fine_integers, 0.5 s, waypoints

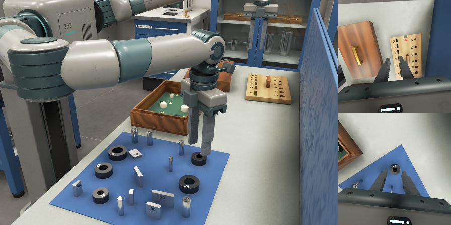R 638 -243 54, -1 0 -100, 75 -66 -1, 49. L 706 401 166, 0 0 -100, 100 8 0, 32. Base. Camera 788 -891 484, -30 84 -45, 94 34 0
63765,-24282,5413,-28576,-12936,111,4912,70598,40136,16602,-21260,-23124,-40,3167,0,0,0

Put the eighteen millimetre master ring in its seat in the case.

63844,-24204,1607,-28695,-12865,57,4912,70584,40174,16600,-21259,-23124,-37,3167,0,-2,1
